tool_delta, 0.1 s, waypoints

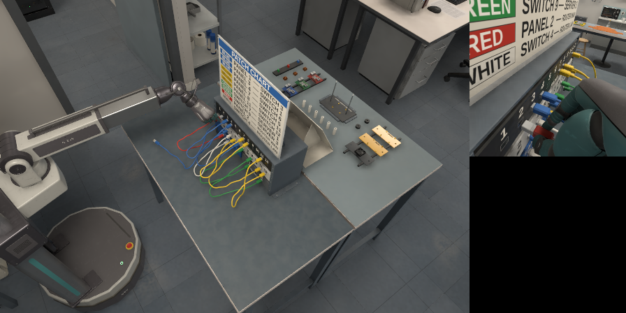R -89 1190 1111, 42 87 27, 62 -6 -78, 0, tips 18 41 122, 15 65 122, 7 32 70, -8 28 64, -17 31 56. Base. Camera 1400, 0 80 59, 100 0 0

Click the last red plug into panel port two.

R504501500505500496500t499511495i502488497m500500500r500500499l500500502 B500500500
